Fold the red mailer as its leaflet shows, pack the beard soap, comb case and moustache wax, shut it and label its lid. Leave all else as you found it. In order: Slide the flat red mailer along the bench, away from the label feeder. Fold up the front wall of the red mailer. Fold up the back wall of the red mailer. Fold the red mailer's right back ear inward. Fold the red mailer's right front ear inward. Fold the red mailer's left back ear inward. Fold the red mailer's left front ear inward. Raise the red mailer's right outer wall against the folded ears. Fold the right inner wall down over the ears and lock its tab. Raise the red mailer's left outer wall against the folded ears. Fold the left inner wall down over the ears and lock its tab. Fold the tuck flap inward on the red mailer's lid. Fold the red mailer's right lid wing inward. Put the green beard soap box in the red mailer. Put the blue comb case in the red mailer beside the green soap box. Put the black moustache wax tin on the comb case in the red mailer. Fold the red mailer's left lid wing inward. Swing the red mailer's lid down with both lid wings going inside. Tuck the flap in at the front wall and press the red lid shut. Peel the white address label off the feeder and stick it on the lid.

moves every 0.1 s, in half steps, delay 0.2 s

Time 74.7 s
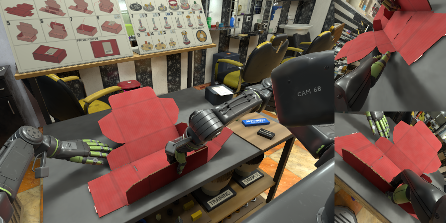C529 R507616362504600493436508577000t515540624i520553624m505551624r488549621l472551610e585566389 L424626374490597522414503448029t556396574i526359600m504346602r482355598l460377585e429576282

L553490452478490484500e495488466
L561490451483488488500i502497495
L568486455489490491500i502496494
L573488464493490495500i503496494
L578492478498486498500i501497496
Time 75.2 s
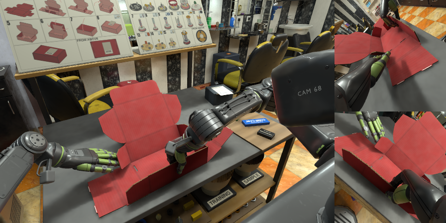C529 R507616362504600493436508577000t515540624i519553624m505551624r488549622l472551610e585566389 L439624358502600506419505441028t556396574i525359601m504346602r482355598l460377585e427573270

L580496492500482500500i500499499m502499499
L579500508500476498500e502484500
L574504520498472498500
L559506528498468500500i500499498m501499499
L545508528500466500500i500499498
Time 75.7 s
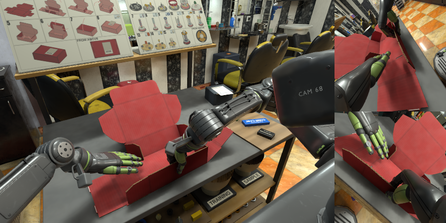C529 R507616362504600493436508577000t515540624i519553624m505551624r488549622l472551610e585566389 L460623354504600504430505429029t556396574i527358599m504347602r482355598l460377585e427571263

L535506527500466500500i500499499r500499499
L527504523500470500500i500500499m499500500
L516502514500482498500
L500496500500500498500i500499498
L480486480500518500500r500501500
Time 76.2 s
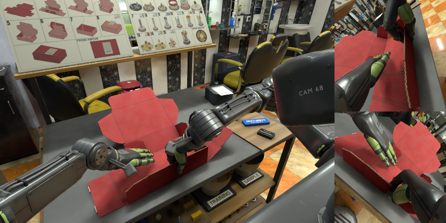C529 R507616362504600493436508577000t515540624i519553624m505551624r488549622l472551610e585565389 L471624361502600505454505411029t556396574i527358599m505346601r483355597l460377585e428565270

L464476463500530500500e494510460
L459472454500536500500m500501501
L459466450500538500500
L456458442500536500500
L459454432500534500500
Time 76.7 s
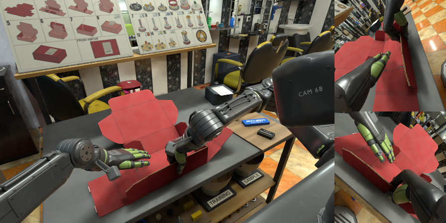C529 R507616362504600493436508577000t515540624i519553624m505551624r488549622l472551610e585566389 L465620355503600504440505421030t556396574i527357597m504346601r483356597l460377585e427567263

Rt502528487r501495497 L475460416500528500500
L496472404498522500500
L516486400498516502500
L530498400498510502500
Rr500496498 L534510404498508500500
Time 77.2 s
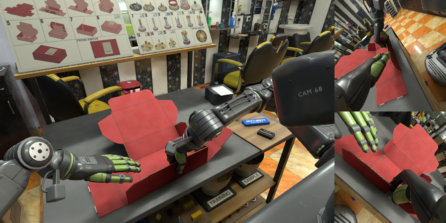C529 R507616362504600493436508577000t515540624i519553624m505551624r488549621l472551610e585566389 L458611334505600504420506441029t556396574i527357597m505347602r483356597l460377585e428572247

L531530414498508500500
L525564447
L514578484496496498500
L495548527496480498500
L482512556496468498500
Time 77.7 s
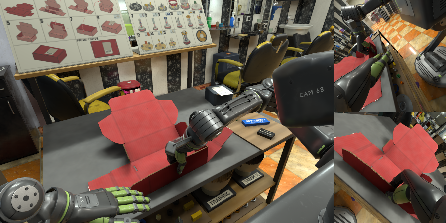C529 R507616362504600493436508577000t515540624i519553624m505551624r487549621l472551610e585566389 L465615312504600504415506447029t556396574i527357597m505347602r483356597l460377585e433580227

L485494566491466493500
Re498502500 L494490563485470488500l500500499e482474558
L502488558480476482500
L508486554476480480500r499499500
L515488547474484479500
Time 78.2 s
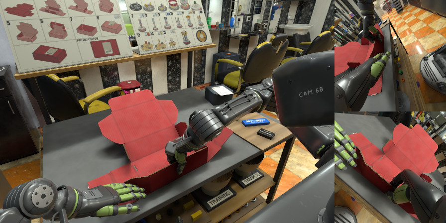C529 R507616362504600493436508577000t515540624i519553624m505551624r487549621l472551610e585566389 L463623323510599497431505428029t556396574i527357597m505347602r484356597l460377585e430577236

L520486542474488479500m498498498
L526484536472490479500m498498497l500500501
L531484529470490479500m499499499
L534484523470490481500
L538484516468492481500i501498498
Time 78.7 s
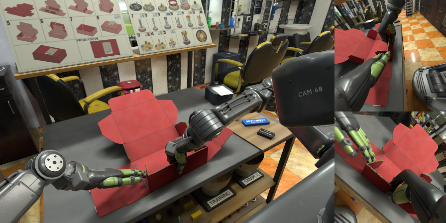C529 R507616362504600493436508577000t515540624i519553624m505551624r487549621l472551610e585565389 L467620334529593479442500419029t556396574i526358599m505347602r483355597l460377584e427572254

Rt501527487i501488495 L541484510468492481500e505486546
L544486501468492483500
L547484483468494483500
Ri499490496 L544486473471496487500i501500500
L526492481483498494500i502500500
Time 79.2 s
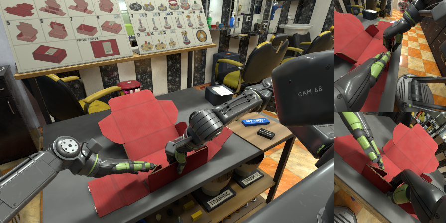C529 R507616362504600493436508577000t515540624i521553625m505551624r487549621l472551610e585565389 L477615338549576457448485416030t556396574i526356596m504346602r483355597l460377585e427569267

hold
hold
Li504502503
L498500502504504502500i505503503
L485500512515508507500i505504504
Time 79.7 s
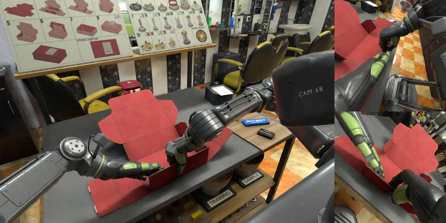C529 R507616361504600493436508577000t515539624i521552625m505551624r487548621l472551610e585565389 L484613334556564448450476417031t556396574i525354594m504346602r483355597l460377585e427569267

L472498519525512511500
L468492519529514513500i503502502
L467486515532512515500i501501502
L471474507530510517500e500488480
R502510502498502496500 L476466500530510517500i498500500e502482476
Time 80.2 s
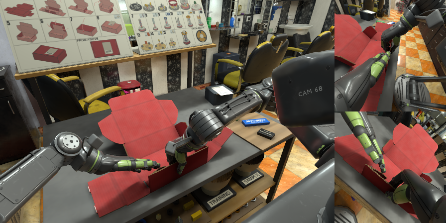C529 R507616362504600493436508577000t515539624i521553625m505551624r487549621l472551610e585565389 L479613338548575454446485417029t556396574i529358597m504346602r483355597l460377585e427569267

R497510508487506489500 L478462498528510515500i497499498m501500500
R493510513480508486500 L482466502527508509500
R495510511487504491500 L492484519525506493500
L502502536522504478500
R500510504 L507510544521504470500
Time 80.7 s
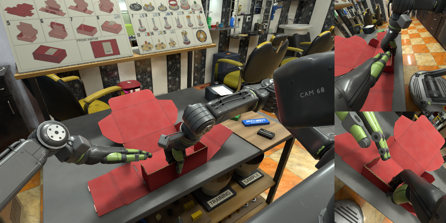C529 R506616363510598483440520578000t515539624i521552624m505551624r487549621l472551610e584566389 L471604340534591476439502421030t556396574i527357597m504346602r483355597l460377585e427566261

L508512543521504470500
L507512544521502470500
Re498502500 L501514552517502470500e500556536
Re498502500 L491518571507500473500e506568562
L480526582498498476500e516570579
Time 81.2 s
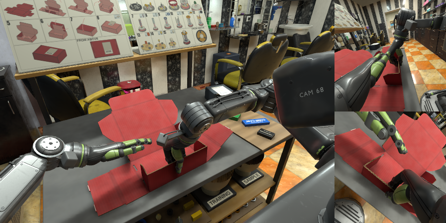C529 R506616363511598482440521577000t515539624i521552624m505550624r487548621l472551610e584567389 L473607350555583491440531426030t556396574i527357597m504346602r483355597l460377585e426575265

L480536576490498483500e522558580
L485542554489498491500e522550558
Rt502529487i499493497m500495498 L501530514e510538517
L514516480502500502500e498526478
L519512468513502509500l500500499e494526460
